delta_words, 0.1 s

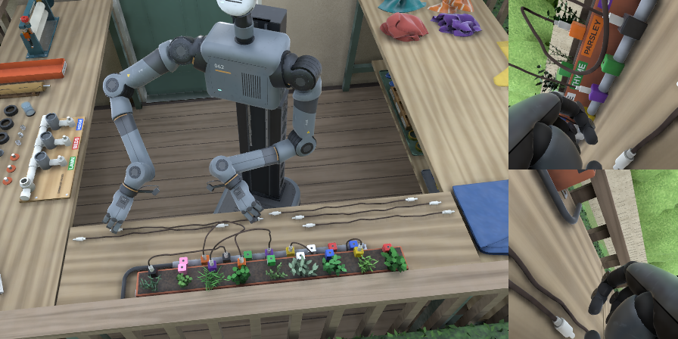R -551 1369 803, -57 82 -9, -13 -20 -97, 8, tips 17 29 108, 25 63 109, 6 44 75, -13 40 67. L -28 1367 838, 58 81 -2, -27 21 94, 8, tips 17 -29 107, 26 -64 109, 6 -44 74, -13 -40 66. Base. Camera 1412, -2 80 61, 100 3 0

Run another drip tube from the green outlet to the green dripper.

R up 1 near 1 close 1t500500500i500500500m500500499r500500500 L right 0 tipaway 0t500500500i500500500m500500499r500500500 B500500500
